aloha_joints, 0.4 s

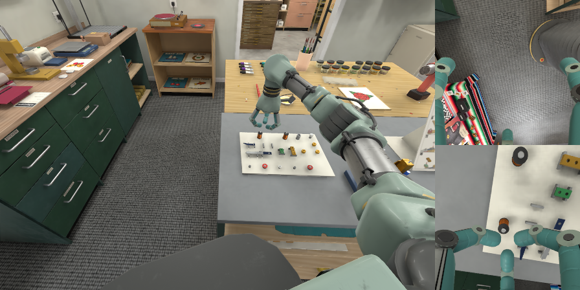R joints 73 39 -59 58 111 -124 -85, 608 -392 79, -1 -1 -100, -79 62 0, 20, tips 0 -18 132, 16 9 133, -16 9 133. L joints 4 135 5 100 -79 109 -115, 337 444 397, 0 0 -100, 0 -100 0, 142, tips 0 82 147, 71 -41 147, -71 -41 147. Torso joints 409. Base. Head -18 45. Camera 104 -24 566, 67 -22 -71, -31 -95 0
[0.063, 2.354, 0.085, 1.746, -1.387, 1.905, -1.999, 1.00, 0.000, 0.082, 0.147, 0.071, -0.041, 0.147, -0.071, -0.041, 0.147, 1.279, 0.687, -1.033, 1.016, 1.944, -2.170, -1.484, 0.14, 0.000, -0.018, 0.132, 0.016, 0.009, 0.133, -0.016, 0.009, 0.133, 0.409, 0.000, 0.000, 0.000, -0.316, 0.786]

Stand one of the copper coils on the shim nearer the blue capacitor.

[0.064, 2.353, 0.084, 1.747, -1.387, 1.905, -2.000, 1.00, 0.000, 0.082, 0.147, 0.071, -0.041, 0.147, -0.071, -0.041, 0.147, 1.250, 0.646, -1.017, 0.954, 1.871, -2.103, -1.543, 0.14, 0.000, -0.018, 0.132, 0.015, 0.009, 0.133, -0.015, 0.009, 0.133, 0.409, 0.000, 0.000, 0.000, -0.314, 0.786]
